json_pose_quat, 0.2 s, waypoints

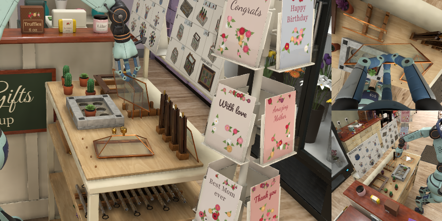R 510 21 1047, 24 9 -97, -15 -98 -12, 0, tips 0 -6 145, 5 3 145, -8 5 146. Base. Camera 3 -1603 1617, 35 86 -38, 93 -35 7
{"arm": {"position": [0.510, 0.021, 1.047], "rotation": [0.053, -0.989, 0.082, -0.115], "gripper": 0.000, "thumb": [0.000, -0.006, 0.145], "index": [0.005, 0.003, 0.145], "middle": [-0.008, 0.005, 0.146]}, "base": [0.000, 0.000, 0.000]}

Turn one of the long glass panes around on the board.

{"arm": {"position": [0.512, 0.019, 1.064], "rotation": [0.061, -0.992, 0.004, -0.111], "gripper": 0.026, "thumb": [0.000, 0.016, 0.130], "index": [-0.022, -0.012, 0.122], "middle": [0.020, -0.011, 0.122]}, "base": [0.000, 0.000, -0.001]}
